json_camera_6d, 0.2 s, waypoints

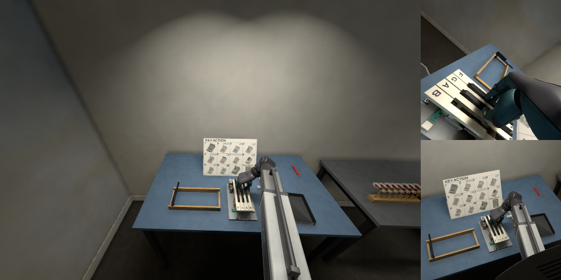R 202 308 875, -1 84 55, -100 0 -1, 14, tips 15 33 122, 24 62 123, 6 63 123, -8 31 78, -18 32 70. Base. Camera 872, 0 -83 -56
{"arm": {"position": [0.202, 0.308, 0.875], "rotation": [0.010, 0.548, -0.836, -1.000, 0.001, -0.012], "gripper": 0.014, "thumb": [0.015, 0.033, 0.122], "index": [0.024, 0.062, 0.123], "middle": [0.006, 0.063, 0.123], "ring": [-0.008, 0.031, 0.078], "little": [-0.018, 0.032, 0.070]}, "base": [0.000, 0.000, 0.000]}

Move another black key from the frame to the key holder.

{"arm": {"position": [0.202, 0.311, 0.877], "rotation": [0.010, 0.549, -0.836, -1.000, 0.002, -0.011], "gripper": 0.014, "thumb": [0.015, 0.034, 0.122], "index": [0.024, 0.062, 0.123], "middle": [0.006, 0.063, 0.123], "ring": [-0.008, 0.031, 0.078], "little": [-0.018, 0.032, 0.071]}, "base": [0.000, 0.000, 0.000]}
